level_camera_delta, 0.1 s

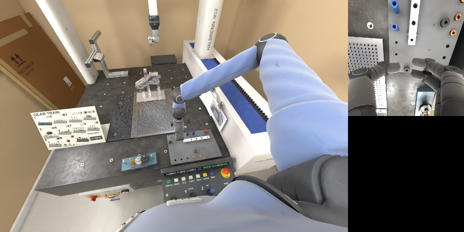R 26 777 494, -1 100 0, 17 0 -98, 24, tips 0 -24 158, 15 22 160, -15 22 160. Base. Camera 874, 0 75 66, 100 0 0

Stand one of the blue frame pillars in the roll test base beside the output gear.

R541502528501499499501t500500500i500500500m500500499 B500500500
